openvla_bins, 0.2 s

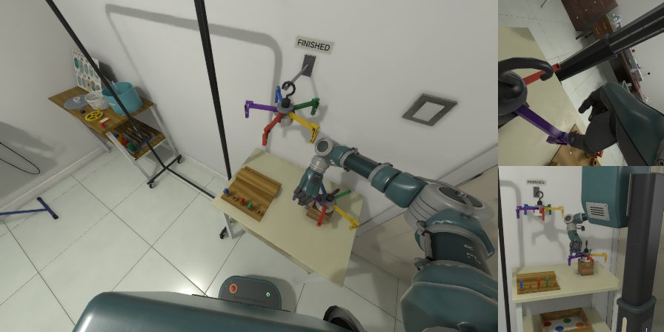R 214 128 686, -30 54 79, -25 75 -61, 22, tips 15 20 124, 15 73 125, 6 43 74, -10 40 66, -21 39 60. Base. Camera 787, 0 -60 -80

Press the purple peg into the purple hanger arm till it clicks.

127 131 131 128 128 128 61 128 128 128 128 128 128 128 128 128 128 128 128 128 128 128 128 128 128
